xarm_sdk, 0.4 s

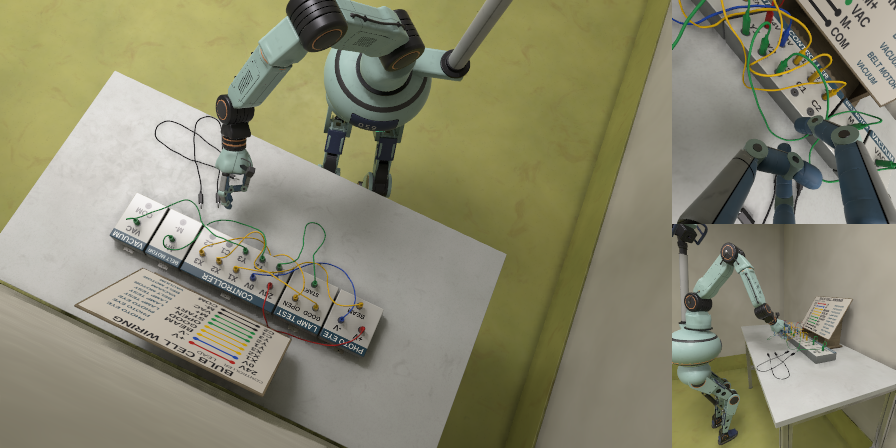R 396 -372 108, 73 5 -68, 9 -100 2, 33, tips 0 28 102, 19 11 146, -20 12 146. Base. Camera 889 -211 1531, -31 8 -95, -9 99 11
arm.set_servo_cartesian([395.8, -371.9, 108.4, 178.1, -46.7, 6.7])
arm.set_gripper_position(197)
arm.move_thumb(0.0, 28.2, 102.0)
arm.move_index(19.3, 11.1, 146.4)
arm.move_middle(-19.8, 11.7, 146.4)
base.move(0.0, 0.0, 0.0)

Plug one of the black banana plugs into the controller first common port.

arm.set_servo_cartesian([385.7, -383.2, 102.2, 162.6, -41.3, 30.8])
arm.move_thumb(0.0, 28.0, 101.5)
arm.move_index(19.4, 11.2, 146.3)
arm.move_middle(-20.3, 12.3, 146.6)
